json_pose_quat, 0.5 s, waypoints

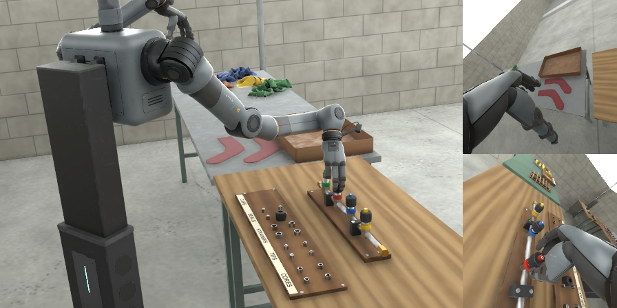R 505 -458 105, -1 0 -100, -86 -51 1, 40, tips 17 18 123, 26 75 125, 6 75 124, -13 41 62. L 560 230 530, 0 0 -100, -100 0 0, 96, tips 17 13 122, 29 -106 123, 6 -107 125, -18 -107 121. Base. Camera -1036 -1279 841, 73 59 -34, 61 -79 -7
{"right": {"position": [0.505, -0.458, 0.105], "rotation": [0.003, 0.868, -0.496, -0.006], "gripper": 0.040, "thumb": [0.017, 0.018, 0.123], "index": [0.026, 0.075, 0.125], "middle": [0.006, 0.075, 0.124], "ring": [-0.013, 0.041, 0.062]}, "left": {"position": [0.560, 0.230, 0.530], "rotation": [0.000, 0.707, -0.707, 0.000], "gripper": 0.096, "thumb": [0.017, 0.013, 0.122], "index": [0.029, -0.106, 0.123], "middle": [0.006, -0.107, 0.125], "ring": [-0.018, -0.107, 0.121]}, "base": [0.000, 0.000, 0.000]}

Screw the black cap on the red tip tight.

{"right": {"rotation": [0.004, 0.931, -0.366, -0.006], "ring": [-0.013, 0.040, 0.066]}}
